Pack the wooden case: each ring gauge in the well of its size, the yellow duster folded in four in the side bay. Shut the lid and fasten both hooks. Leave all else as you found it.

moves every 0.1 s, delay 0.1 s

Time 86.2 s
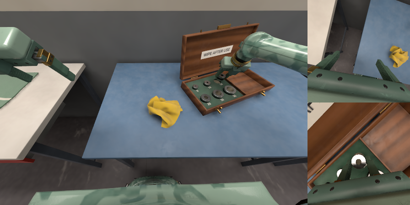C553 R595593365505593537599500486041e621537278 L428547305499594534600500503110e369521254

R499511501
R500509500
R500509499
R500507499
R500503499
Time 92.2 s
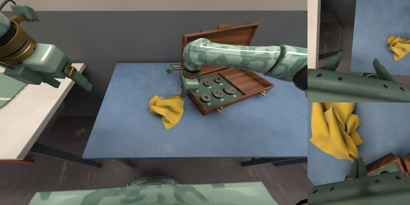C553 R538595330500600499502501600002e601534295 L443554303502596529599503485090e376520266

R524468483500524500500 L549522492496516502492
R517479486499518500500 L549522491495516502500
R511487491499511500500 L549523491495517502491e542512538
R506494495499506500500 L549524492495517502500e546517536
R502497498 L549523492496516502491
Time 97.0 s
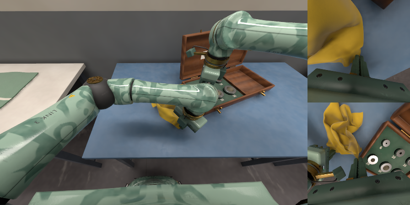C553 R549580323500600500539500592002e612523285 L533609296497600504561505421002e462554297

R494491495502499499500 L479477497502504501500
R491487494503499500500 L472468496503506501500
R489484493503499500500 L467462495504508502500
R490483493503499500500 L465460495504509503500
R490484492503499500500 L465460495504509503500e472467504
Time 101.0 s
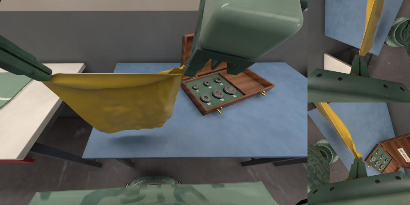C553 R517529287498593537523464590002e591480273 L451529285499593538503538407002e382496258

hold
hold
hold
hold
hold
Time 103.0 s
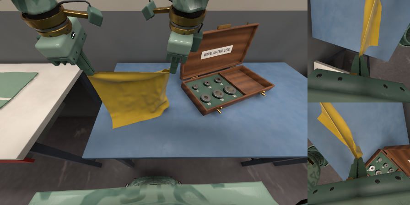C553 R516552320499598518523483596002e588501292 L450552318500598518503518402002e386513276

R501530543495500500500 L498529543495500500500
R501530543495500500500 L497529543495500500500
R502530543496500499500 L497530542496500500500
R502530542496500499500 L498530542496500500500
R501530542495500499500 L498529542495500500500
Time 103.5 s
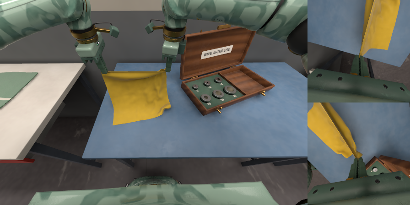C553 R515567343500600508523493597002e580515301 L450567340500600508503508400002e395524287

R501528539496500499500 L497526539496500501500
R502524534497500499500 L497522533497500501500
R502517524498500500500 L498516523498499501500
R503510513 L499510513
R503505506500500499500 L499505506500500501500
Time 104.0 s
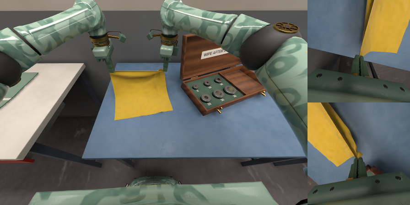C553 R514579359499600500523501597002e564527305 L449579357500600500503500400002e410532296

hold
R502501501
hold
hold
hold
hold
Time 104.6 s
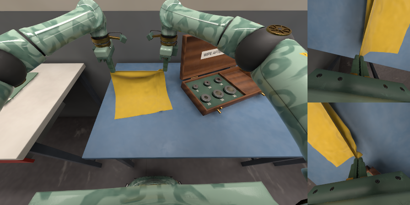C553 R514580361499600500523500597002e562528305 L449579359500600500503500400002e412533297

R503500497 L498499493
R502499493 L498498484
R501497487 L498496470
R501497480 L498496457
R503502472 L500502450
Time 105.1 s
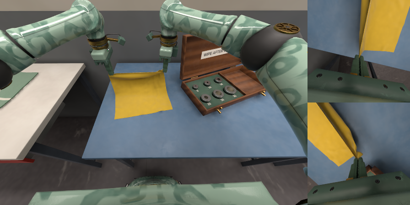C553 R514579357499600500523500597002e565527305 L449578350500600501503501400002e406532294

R505510464 L502510448
R508519460 L505519451
R510525459 L506524456
R510528465 L506526463
R508527472 L504526471
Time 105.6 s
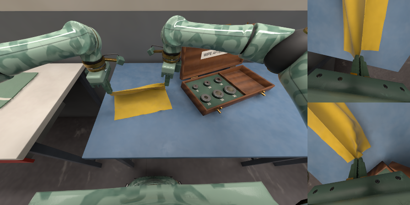C553 R516587338499600501523499597002e580528303 L451587326500600501503501400002e392534285

R506528477 L503527477
R506529480 L502528480
R506529483 L502528482
R506528485 L502528484
R505523488 L501522487e498517496
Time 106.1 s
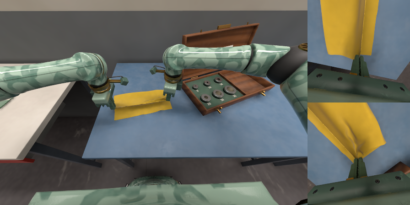C553 R518601327499600500523500597002e586535302 L453601315500600500503500400002e389542283

R504516492500500499522 L501515490500500500522
R503508496 L500508495
hold
R501501499
R501499499 L500498499
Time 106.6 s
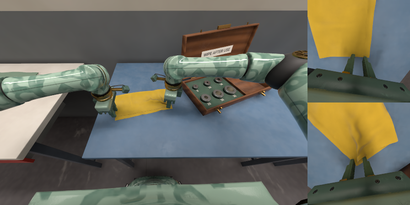C553 R519607325500600500523500597024e587539301 L453607312500600500503500400024e388547281

R501493499 L499492499
R501483500 L498482499
R502469501 L498467499
R503459503500502500503 L499458498500498500503
R499464508501511501500 L502467497503488498500
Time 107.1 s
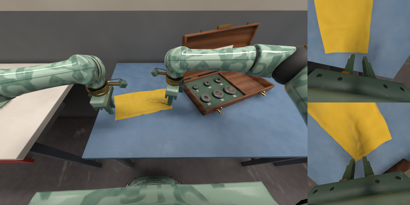C553 R520598325500600500523500597024e588535301 L453597312500600501503501400024e387542281

R494476514502522502500 L505482497506476495500
R489488519503529502500 L506493499508469493500
R487493522503533503504 L506496500509467493500
R487497521503533503500 L507498499509468493500
R487498522504533503503 L508498498509467492504
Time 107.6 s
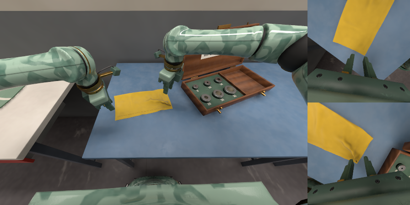C553 R516588334497600505564498577031e585526301 L455589311506599515549510413027e384536279

R486499521504533503500 L507499498509467492500
R484499519504533503500 L507500498509467493506
R482500517503531503500 L508500498509467493500
R478501515503527502500 L508500498509467492508
R465504512502517501500 L508500498509467492500
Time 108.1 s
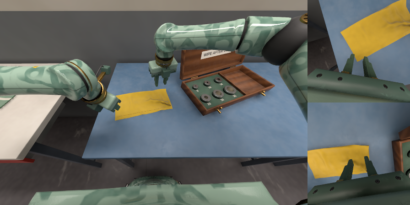C553 R507588344497599512596499528034e574523304 L459589310504593535590512459031e385534280

R454506508501506501503 L508500498509467493500
R451508503 L509501498509466493500
R457508500 L513501498508469493500
R469505498 L529504498505481495500
R481503498 L545507497502492498500e556498529
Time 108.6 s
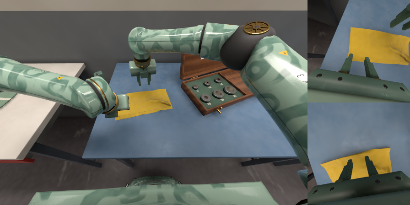C553 R485592347498599513598500518037e552526305 L465590310491587549599501516035e397529289

R491501499 L551509498
R497501500501500500500 L547509499
R498500499 L534506500
L520503500
L509501500
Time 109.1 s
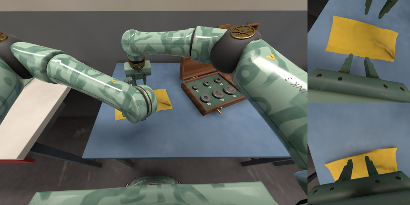C553 R482593347498599514598500518037e546528304 L487594310490586549598501519035e424529300

hold
L501499500
hold
hold
L500500499
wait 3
R501507499 L500504505
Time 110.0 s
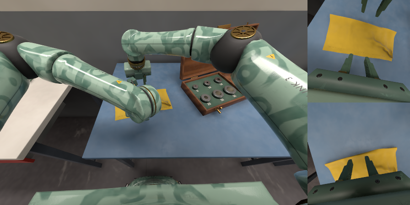C553 R482593347498599514598500518037e546528304 L488595310491587549598500519035e426529301

R502514498500499500500 L500510510500499500500
R502523497500498500500 L500516515500498500500
R502526497 L500519516
R502525498500499500500e499512501 L500520511
R501521499e499509500 L500519505
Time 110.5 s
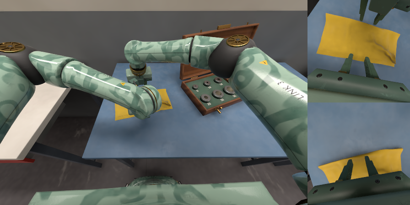C553 R482601346497599513598500520037e547533305 L488601315489587549598500521035e425535301

R500516499 L500516500
R501512499 L500512499
R501509499500500500497 L501507499
hold
R500504500500500499490 L500501500500500500490
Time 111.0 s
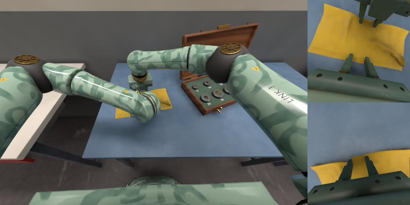C553 R483608346497599514598500520034e547536305 L489608317490587549598500520035e426541301

R500504500500500500490 L500501500500500500490
R500504500500500500490 L500501500500500500490
R500504500500500500490 L500501500500500500490
R500504500500500500493 L499501500499500500492
R500504500500500500493 L499501500499500500493
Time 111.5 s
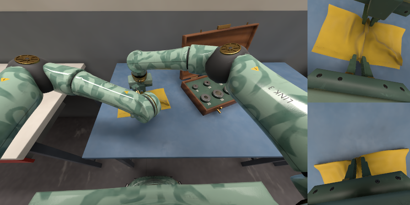C553 R482608346497599514598500520015e546536305 L489608317489586550598500520015e426541301

hold
L500501500500500500495
hold
hold
hold
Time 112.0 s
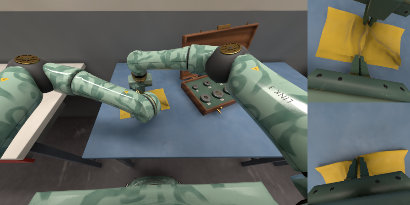C553 R482608346497599514598500520009e546536305 L489608317489586549598500520003e426541301

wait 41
R500496500 L500493500
R500485500 L500483500e497490500
R500467501 L500466500
R500452499500500500495 L500453499
R501444499 L501445499
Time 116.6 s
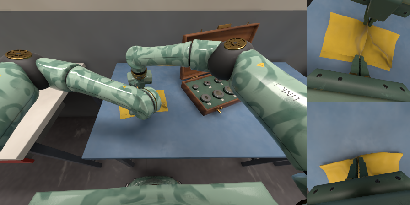C553 R483602346497599514598500520006e547532304 L489601317490587549598500520003e425536300

R502443501 L502443501
R505443503501500502500 L504444503501500501500e503461493
R508444505502501505500 L507445504503500502500e508462492
R512449506504502510500 L511450505506501505500
R513455507506503514500 L513456506508502507500
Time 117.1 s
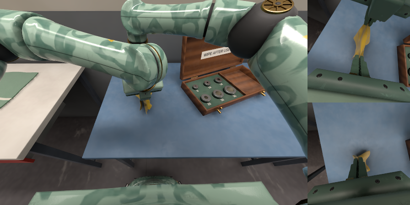C553 R485573347494599516598503520003e552517303 L490572318489585551598501520003e426515298

R512469506506502512500 L510471505507502506500
R508482505504501508500 L506483504505501503500
R503492503502501504500 L502492502
L501496501501500501500
R500499500
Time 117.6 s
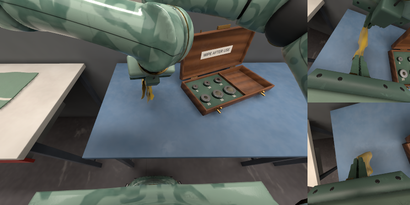C553 R489559350478595524597518518003e566512302 L494558320484579559598506518003e433503295

R500499500
hold
hold
hold
hold
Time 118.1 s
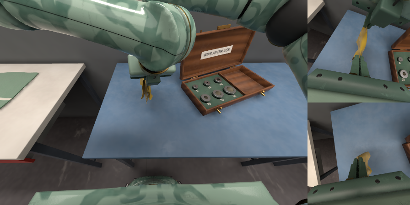C553 R489558350478595524597518517003e566512302 L495558321483578560598507518003e433503295

hold
hold
hold
hold
hold
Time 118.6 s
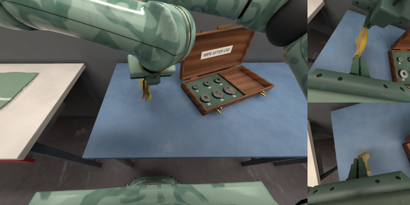C553 R489558350478595524597518517003e566512302 L495558321483578560598507518003e433503295

hold
hold
hold
hold
hold
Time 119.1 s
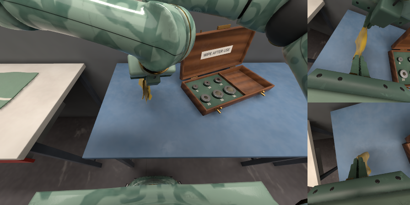C553 R489558350478595524597518517003e566512302 L495558321483578560598507518003e433503295

hold
hold
hold
hold
hold
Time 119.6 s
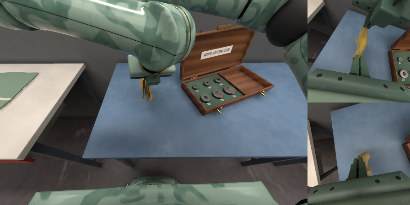C553 R489558350478595524597518517003e566512302 L495558321483578560598507518003e433503295

hold
hold
hold
B500499500
B500495501
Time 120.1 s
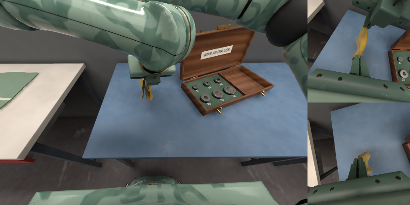C553 R489558350478595524597518517003e566512302 L495558321483578560598507518003e433503295

B499489502
B498482503
B498477504
B498472506
B497467507
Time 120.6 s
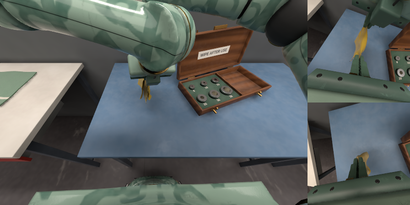C553 R489558350478595524597518517003e565512302 L495558321483578560598507518003e433503295

L501499499 B497462507
B497457508
B496453509
B496449510
B496447510
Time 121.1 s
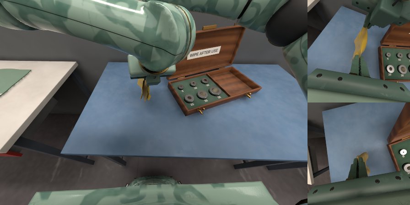C553 R489559350478595524597518517003e566512302 L495558320483579560598507518003e433503294

B496444510
B495441511
B495438512
B495437512
B495435512
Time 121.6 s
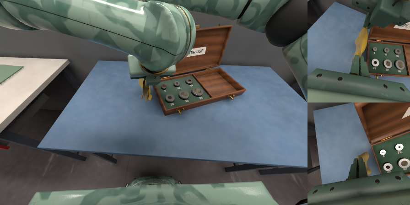C553 R489558350478595524597518517003e566512302 L495558320483578560598507518003e433503295

B495435512
B495435513
B495435513
B496437512
B496437512
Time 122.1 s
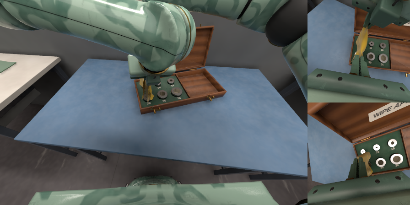C553 R489558350478595524597518517003e565512302 L495558320483578560598507518003e433503295

B495439511
B495443510
B496445510
B496447510
B496453509
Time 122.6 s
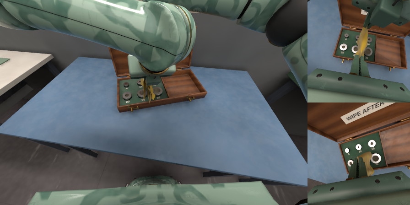C553 R489558350478595524597518517003e566512302 L495558321483578560598507518003e433503295

B497456509
B497460508
B497465507
B497471505
B498476504
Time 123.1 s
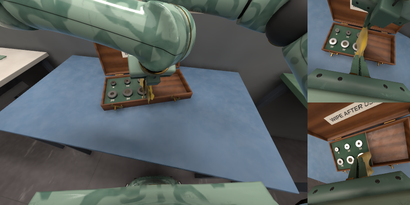C553 R489558350478595524597518517003e565512302 L495558320483578560598507518003e433503294

B499481504
B499486503
B499492501
hold
hold
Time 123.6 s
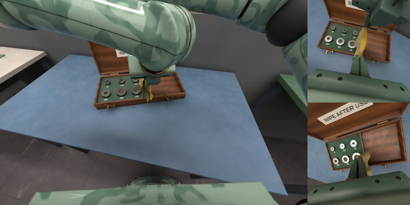C553 R489558350478595524597518517003e565512302 L495558320483578560598507518003e433503294

hold
hold
hold
hold
hold
